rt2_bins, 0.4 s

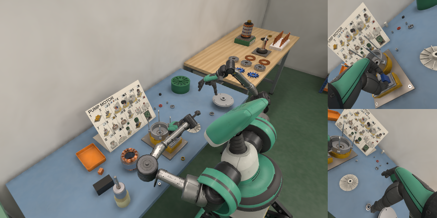R 468 -331 263, 0 -1 -100, 98 17 0, 95, tips 15 -9 124, 24 101 126, 6 102 126, -10 40 66, -21 39 60. L 486 -33 99, 0 -2 -100, -100 0 0, 8, tips 16 -31 124, 15 -62 125, 6 -45 63, -10 -43 56, -22 -42 51. Base. Camera -24 635 1056, 50 -55 -66, -76 -65 -3

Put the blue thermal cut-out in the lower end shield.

0 128 128 128 128 128 128 4 128 128 128 128 128 128 128 128 128 128 128 128 128 128 128 128 128 122 128 128 128 255 128 128 128 128 128 128 128 128 128 128 128 128 128 128 128 128 128 128
